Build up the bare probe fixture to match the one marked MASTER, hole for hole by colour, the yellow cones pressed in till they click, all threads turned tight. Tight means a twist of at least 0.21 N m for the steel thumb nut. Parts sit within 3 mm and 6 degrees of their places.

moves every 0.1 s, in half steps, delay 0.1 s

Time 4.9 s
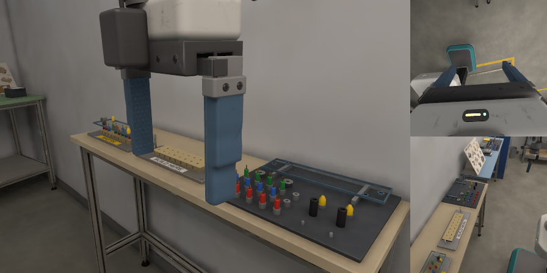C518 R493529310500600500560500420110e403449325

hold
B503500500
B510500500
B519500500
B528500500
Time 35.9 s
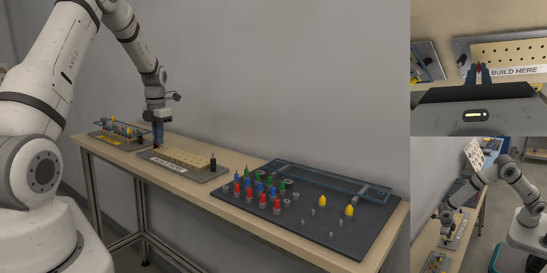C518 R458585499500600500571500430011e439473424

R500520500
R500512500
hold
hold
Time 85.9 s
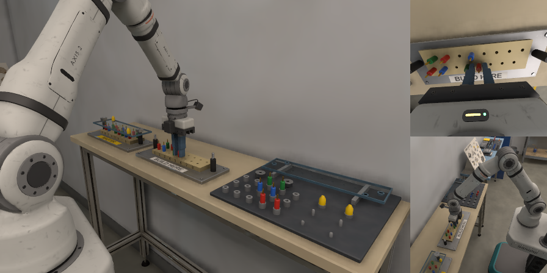C518 R477589479500600500571500429018e449468415

R510436488
R526432470
R546450451
R562476435
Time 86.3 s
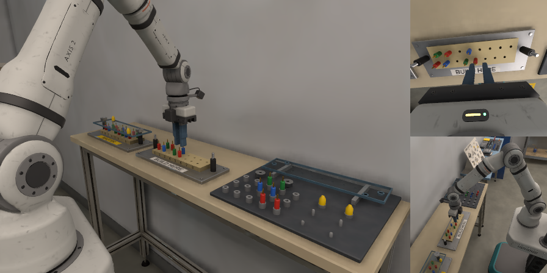C518 R480578476501600500571500429018e447463408

R570496423
R573500420
R575500420
R575500420
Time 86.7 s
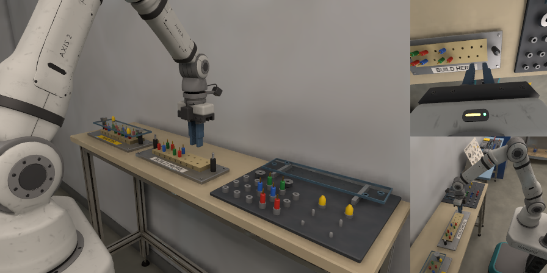C518 R495575461500600500571500429018e452460399

R574500422
R572500422
R573500420
R573500420
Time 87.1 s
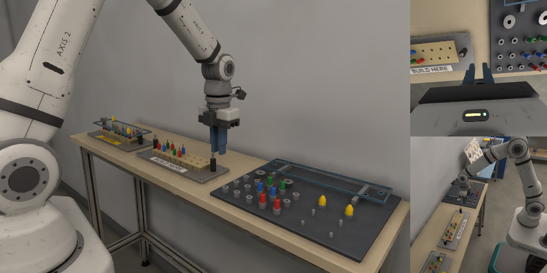C518 R510575444500600501571500429018e458459392

R572500422
R574500422
R565508432
R547522450
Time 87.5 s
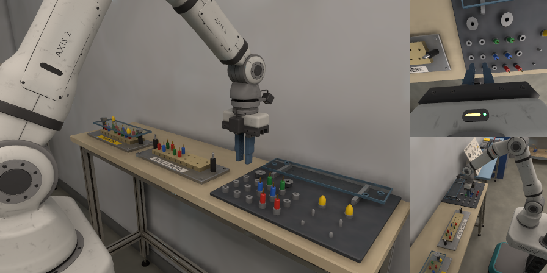C518 R526575427500600501571501429018e464459385

R526526470
R510520488
R502508499
hold
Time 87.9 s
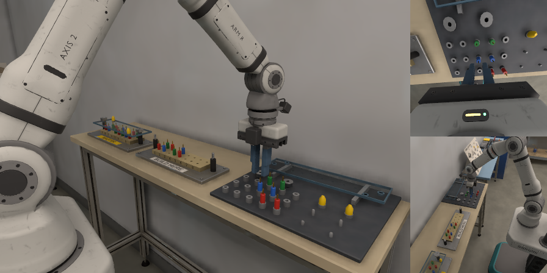C518 R533579419500600501571500429018e470461384

R500500500
R498500499499500502500
hold
R500500500500500500500
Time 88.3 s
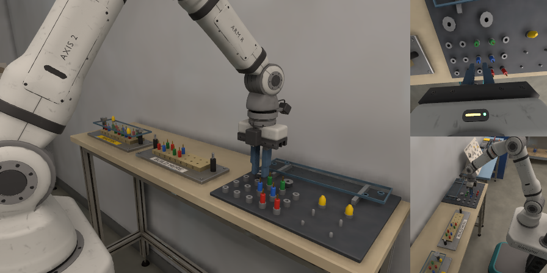C518 R533580419500600500571500429018e470462384

R500510500
R501528502
R501542502
R501544502
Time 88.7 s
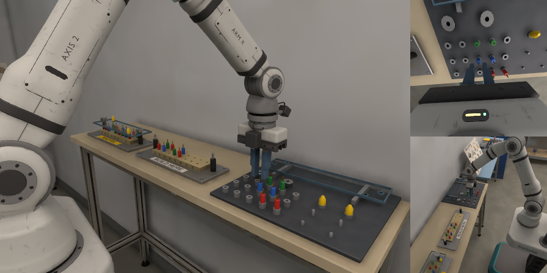C518 R533583419500600500571500429018e471463385

R500532500
R500514500
hold
hold
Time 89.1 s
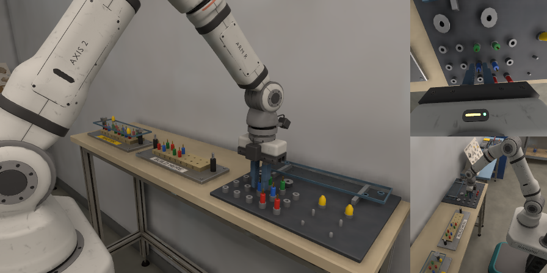C518 R533589420500600500571500429018e475465387

R498500499500500500482
hold
hold
hold
hold
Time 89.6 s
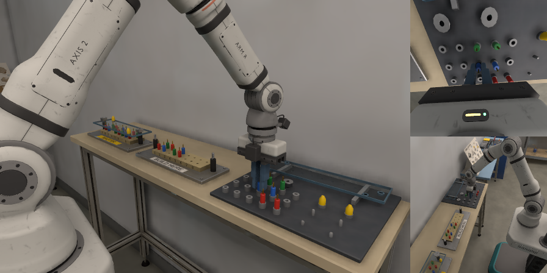C518 R533589420500600500571500429011e475465387

hold
R500494500
R500468500
R498440501
R487422515
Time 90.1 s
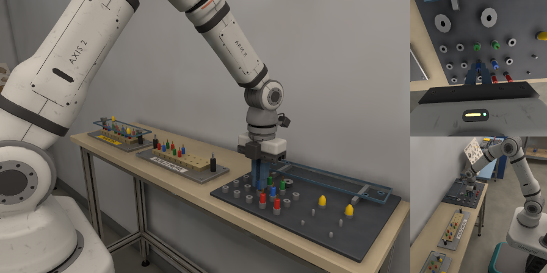C518 R533587420500600500571500429011e473464386

R473420534
R455448559
R439482577
R433500588
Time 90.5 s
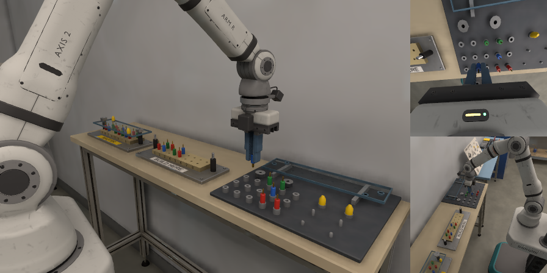C518 R528572427500600500571500429011e464459385

R431500588
R431500588
R431500588
R433500588
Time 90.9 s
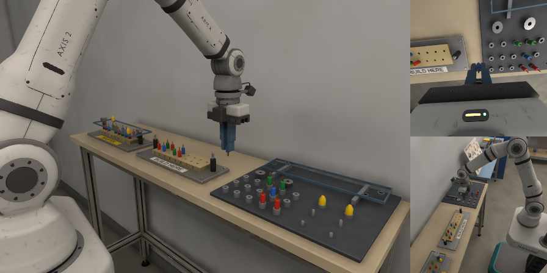C518 R513572446500600499571500429011e458459392

R433500588
R431500588
R431502588
R434508586
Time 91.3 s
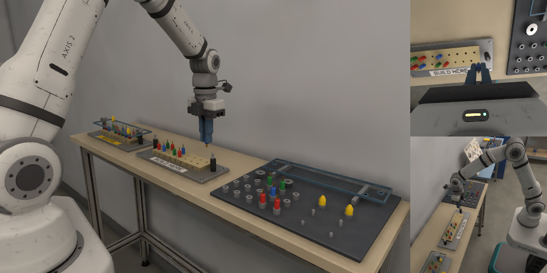C518 R498572465500600499571500429011e453461401

R438520579
R459540552
R482552524
R496540505
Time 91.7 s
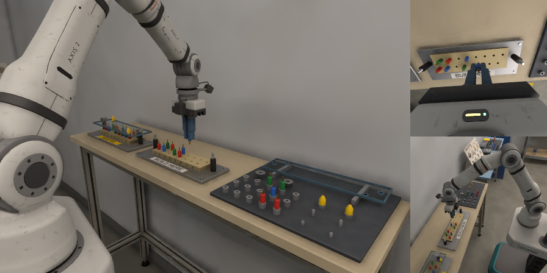C518 R486577481500600499571499429011e450466411

R500520500
hold
hold
R500500500
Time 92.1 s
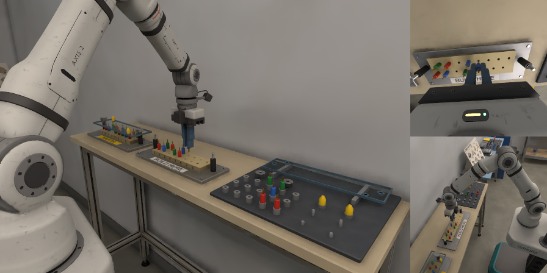C518 R485582482500600500571500429011e451468414

hold
R498502499
R498510499
R498518499
R498520499
R500520500
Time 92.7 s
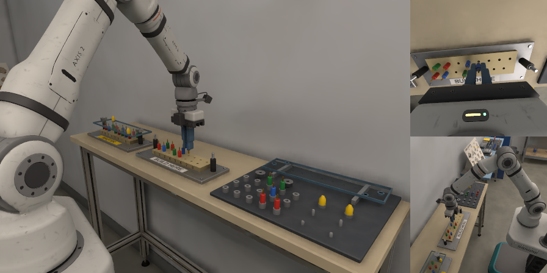C518 R485584482500600500571500429011e452469415

R500520500
R500520500
R500514500
hold
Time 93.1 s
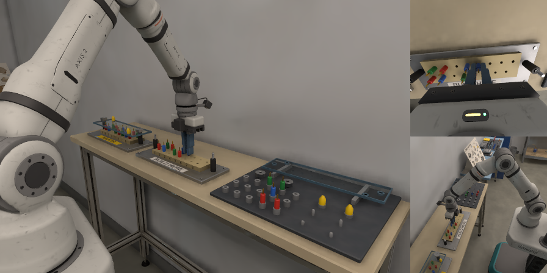C518 R485589482500600500571500429011e453471417

hold
R500504500500500500510
R500504500500500500507
hold
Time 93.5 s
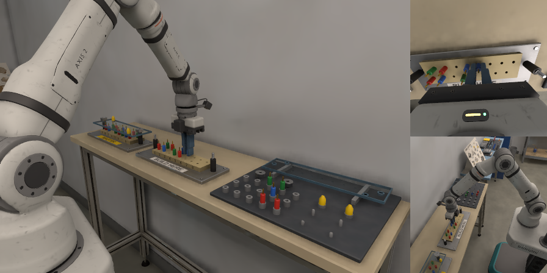C518 R485589481500600500571500429013e453471417

R500500500
R500482500
R500458500
R507438492
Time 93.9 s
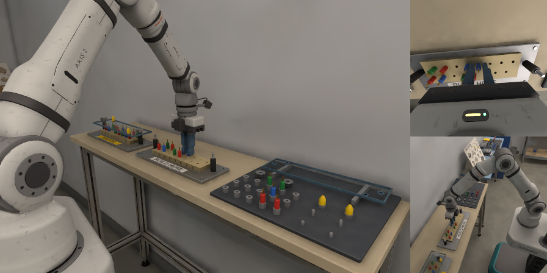C518 R485587482500600500571500429018e453470417

R522430477
R543446457
R562474440
R574494431
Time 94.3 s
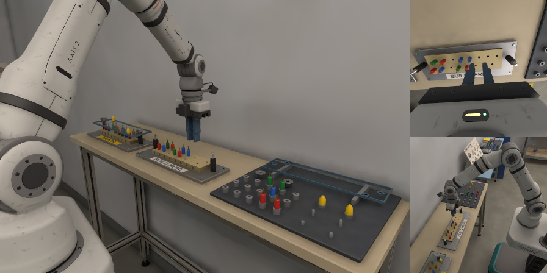C518 R491575475500600500571500429018e452465409

R576500429
R575500427
R577500427
R577500427498498499500
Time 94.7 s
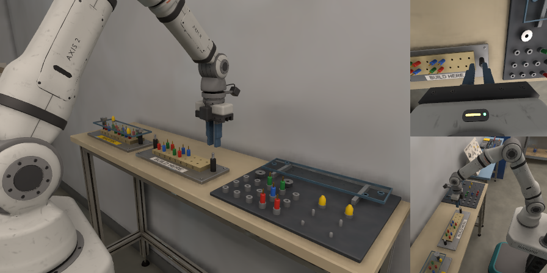C518 R508575460499600500571501429018e458463401

R574500429
R574500429
R577498427
R577498427
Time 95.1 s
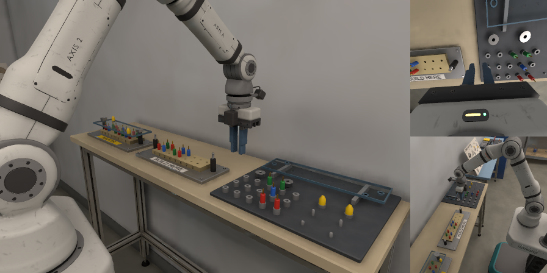C518 R524575444499600500572500430018e465463395

R574500429
R565508438
R547522456
R527526475
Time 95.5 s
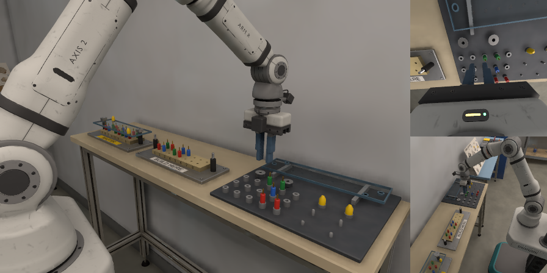C518 R539576430499600500571501430018e472465389

R509520490
R501508498
hold
hold
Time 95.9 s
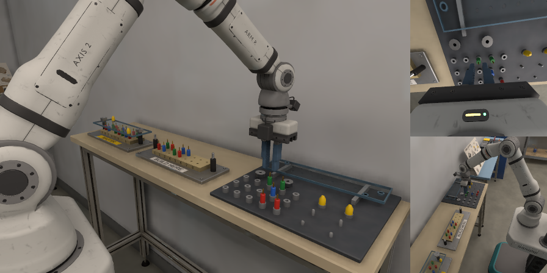C518 R541580428500600500572500430018e476467389

R500500500
hold
R500510500
R500530500
R500542500
R500544500
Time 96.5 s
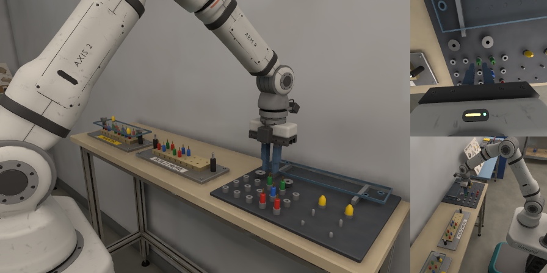C518 R541583428500600500571500430018e477468390

R498532499
R500516500
hold
hold
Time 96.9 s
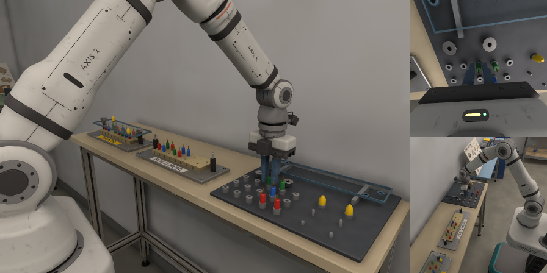C518 R541589428500600500571500430018e480470392

hold
R498498499500500500482
hold
hold
hold
